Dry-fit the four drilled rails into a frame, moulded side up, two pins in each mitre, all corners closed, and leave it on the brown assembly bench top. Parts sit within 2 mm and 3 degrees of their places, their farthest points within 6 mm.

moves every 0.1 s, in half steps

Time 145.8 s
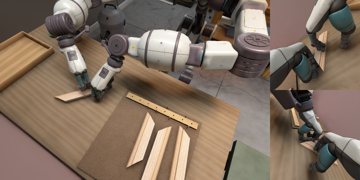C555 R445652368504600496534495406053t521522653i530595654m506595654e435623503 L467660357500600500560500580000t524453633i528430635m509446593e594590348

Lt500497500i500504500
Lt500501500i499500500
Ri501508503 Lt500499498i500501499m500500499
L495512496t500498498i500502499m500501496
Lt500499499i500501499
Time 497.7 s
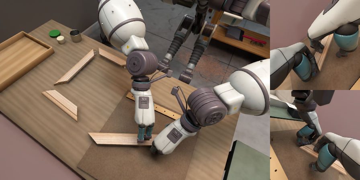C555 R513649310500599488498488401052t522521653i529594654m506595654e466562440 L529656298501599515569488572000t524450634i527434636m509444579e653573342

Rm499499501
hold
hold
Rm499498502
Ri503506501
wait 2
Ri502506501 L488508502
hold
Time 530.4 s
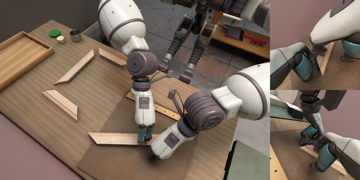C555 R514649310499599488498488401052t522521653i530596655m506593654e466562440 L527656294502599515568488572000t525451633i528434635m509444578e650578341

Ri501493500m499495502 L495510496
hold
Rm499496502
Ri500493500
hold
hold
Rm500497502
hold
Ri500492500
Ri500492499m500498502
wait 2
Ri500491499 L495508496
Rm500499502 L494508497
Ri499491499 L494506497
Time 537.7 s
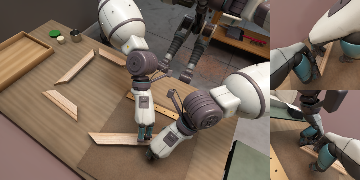C555 R514649310500599488498488401053t522522653i530595655m506594655e466563440 L526656295502599515568488572004t524459633i526424635m509446592e650578341

L511508478
L512510484
Ri500487498 L511512492
L511514499e513494502
L511512503
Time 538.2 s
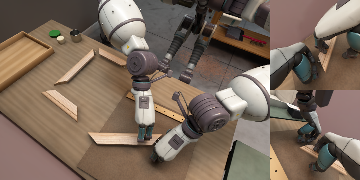C555 R514649310500599488498488401052t522522653i530594655m506594654e466563440 L530657293502599515568488572004t524459633i526424635m509446592e654578341

Rm500508503 L509510504
L508512502
hold
hold
hold
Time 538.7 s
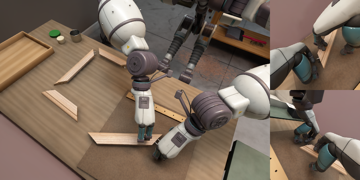C555 R514649310500599488498488401052t522522653i530594655m506594654e466563440 L532657295502599515568488572004t524459633i526424635m509446592e656578341

hold
Rm499508503
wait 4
Ri500486498 L496510493
hold
hold
Rm500509504
hold
hold
L494510494
L493510495
L492510498
Rm499509504 L490510499
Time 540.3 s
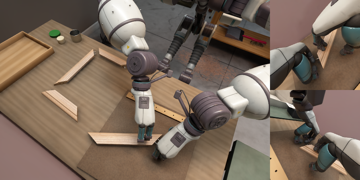C555 R514649310500599488498488401052t522522653i530594654m506594654e466563440 L532657295502599515568488573004t524459633i526424635m509446592e656578341

L491510500
L491510500i500501500
hold
L492508498500502500500
Rm499510504
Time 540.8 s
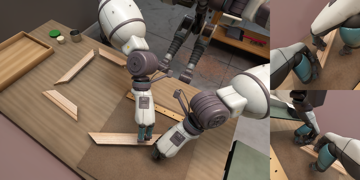C555 R514649310500599488498488401052t522522653i530594654m506594654e466563440 L532657296502599515568488573004t524459633i526424635m509446592e656578341

Ri500486499
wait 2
Rm500510504 L492508498i500502500
L490508499
L488508500
hold
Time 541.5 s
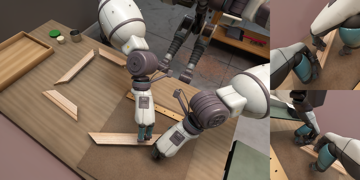C555 R514649310500599488498488401052t522522653i530594655m506594654e466563440 L531657296501599514568488573003t524459633i526425636m509446592e655578341

L488510502
hold
L490508499
Ri500485498 Li500500499
hold
Rm499511504
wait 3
L492508498
L490508499
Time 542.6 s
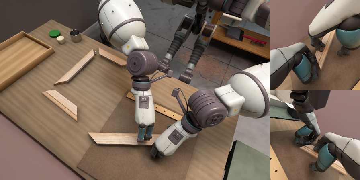C555 R514649310500599488498488401052t522522653i530594655m506594655e466563440 L530657297502599514568488573003t524459633i527425635m509446592e655578341

hold
Ri500485498 L490508499
Ri500485497 L488508500
Rm499511503 Li500499500
hold
Ri500488498m499512504
Li500501500
Ri500490499 Li500501500
Ri500491500
Ri500492500m500511504
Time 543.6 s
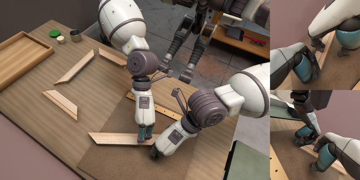C555 R514649310499599489498489401050t522522653i530590653m505595654e466562440 L530657297501599514568488573004t524459633i526424635m509446592e655578341

Ri500493500
R496564505i500494500 L492508498
R496552505e510512481 L499504489
R495536503i500495500m500510504e512502484 L506494481i500501500
R495522503 L507466480
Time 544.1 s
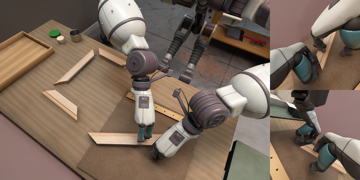C555 R513649311500600491498491400052t522522653i530590654m506597655e467561440 L531656295502599515568488572003t524459633i527425635m509446592e655578341

R496506500t500499500i499497500m499509503 L510440485e513474507
R494494497t500495500i500507501m499512503 L515422494500502500500e522464511
R494486489511500499500t500494500i500512501m499512501 L528420501498504501500e535464513
R492488473511500499500i500511500 L551432511496506500500
R489490456513500499500m500496498 L573442517494508501500
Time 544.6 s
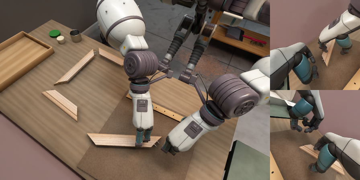C555 R511646307500600499498499400068t522516653i530599655m505611657e469561438 L539636296502599512571491570003t524459633i527425635m509446592e664570344

R489500458512500500500m500491498 L586454519492510502500
R494500469507500501500m500491498 L588458520491510500500
R495502487m500495498 L589458524491510500500
R498498496500500500500 L585458526494510501500e593526529
L576464522494510501500e578530526
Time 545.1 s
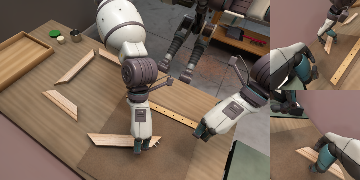C555 R510646302500600504498504400064t522515653i529600655m506600654e473566432 L562625302500600503577498564003t524459633i527425635m509446592e689572352

L562474514496508500500e560526522
L544484510497506499500e540524515
R497504499 L526490506e524524507
L511496503
hold
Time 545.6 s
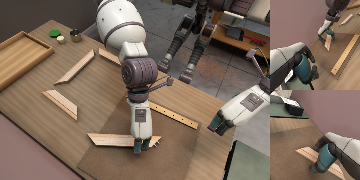C555 R510646302500600504498504400064t522515653i529600655m506600654e472566432 L571621304500600500579499561003t524459633i527425635m509446592e700578356

hold
hold
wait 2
L500500500
L502498504
L505494504
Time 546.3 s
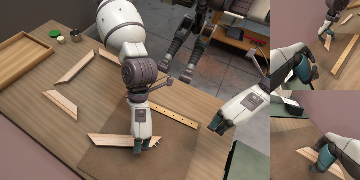C555 R510646302500600504498504400064t522515653i529600655m506600654e472566432 L571621304501600501579499562003t524459633i527425635m509446592e700578356

L505494504
hold
hold
hold
R500510496497502499500e504498495
R500522491493502499500e501504497
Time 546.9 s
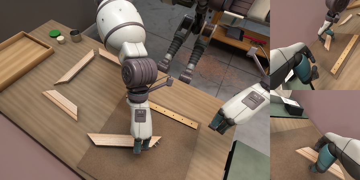C555 R510646302500600503498503400064t522515653i529600655m506600654e473565432 L571620304501600501579499562003t524459633i527425635m509446592e700578356

R499530489491502500500e499508498
R497532490491502500500e497510499
R501524493e501506497
R500514496496500500500
hold
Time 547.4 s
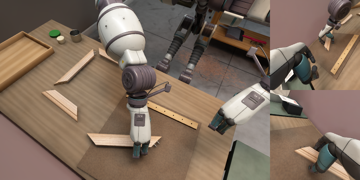C555 R510653299500600497497497400064t522515653i529600655m506600654e473567431 L571620304501600501579499562003t524459633i527425635m509446592e700578356

R500502500
hold
hold
hold
R501502497500502500500t500503500i500497500m500497500
R500502496500504500500t500505500i500495500m500495500
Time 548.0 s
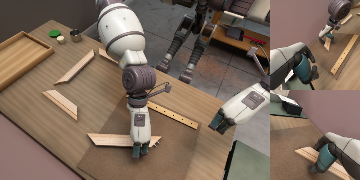C555 R510653299500600497496497400062t521516653i529599655m506599654e473567431 L571620304501600501579499562003t524459633i527425635m509446592e700578356

R500502496500504500500
Rt500504500i500495500m500495500
Rt500504500i500495500m500495500
Rt500504500i500495500
Rt500505500i500495500m500496500
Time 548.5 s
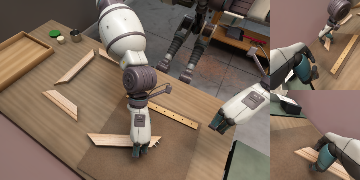C555 R510653298500600497494497400050t521521653i529591655m506592654e474567430 L571620304501600501579499562003t524459633i527425635m509446592e700578356

Rt500505500i500495500m500496500
Rt500505500i500495500m500496500
Rt500505500i500495500m500495500
Rt500501500i500499500m500500501
Rt500506499i500497499m500499500
Rt501511498i500494499m500498499
Rt501515497i500492498m500496498
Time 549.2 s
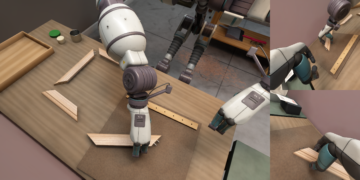C555 R510653298500600497494497400042t521525653i529586655m506588655e474567430 L571620304501600501579499562003t524459633i527425635m509446592e700578356

Ri500492498
Rt501514498i500490498m500494499
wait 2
R497502499498504501500
R496504497498510501500
R493504495500516500500
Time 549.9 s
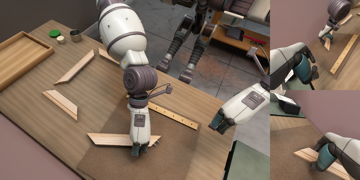C555 R510653298500600496492496400041t521525653i530585655m506587655e474566430 L571620304501600501579499562003t524459633i527425635m509446592e700578356

R489504492500522500500
R484504491498530501500e514496488
R481504490498536501500e509508488
R477504487498540501500e505528484
R473504488498544501500e510524481
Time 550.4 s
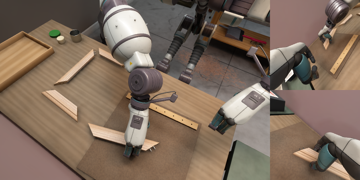C555 R506653296499600497465497406041t521525653i530585655m506587655e477568427 L572620305501600501579499562003t524459633i527425635m509446592e700578356

R471504489498546501500e520512478
R469504490499548503500e523514476
R467504491499548503500e519526476
R466504491499546503500
R463502495498546501500
